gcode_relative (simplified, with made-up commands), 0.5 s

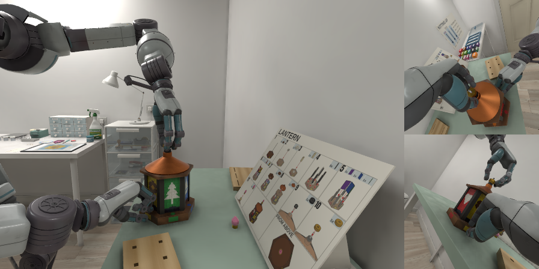R 542 -137 31, 47 48 -74, 52 53 67, 0, tips 21 44 153, 24 72 155, 9 54 93. L 598 -70 224, 0 0 -100, -51 86 0, 30, tips 21 -33 153, 34 -83 155, 9 -83 154. Base. Camera 657 -726 371, 7 98 -18, 100 -7 2

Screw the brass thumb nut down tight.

T2 G91 G1 X0.1 Y-0.3 Z0.7 A-0.2 B0.2 C42.4 S29.9
